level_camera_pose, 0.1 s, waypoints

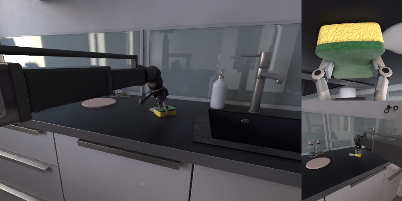R 74 235 698, 34 93 16, -43 0 90, 47. Camera 1174, 1 26 97, 100 -2 0
R518559425534593516457500590047

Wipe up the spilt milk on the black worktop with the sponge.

R519559425534593516457500590045
